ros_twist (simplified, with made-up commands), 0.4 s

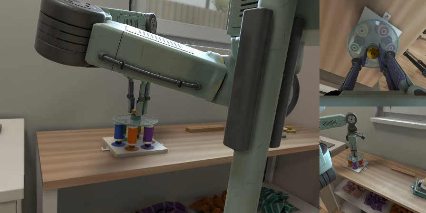R 579 106 127, 0 0 -100, -87 -50 0, 27. Base. Camera -125 406 280, 87 -47 -18, -46 -88 9

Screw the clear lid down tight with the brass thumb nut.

twist: {linear: {x: -0.001, y: -0.001, z: 0.000}, angular: {x: -0.01, y: 0.01, z: -1.96}}
gripper: {position: 0.019}
cmd_vel: {linear: {x: 0.000, y: 0.000}, angular: {z: 0.000}}
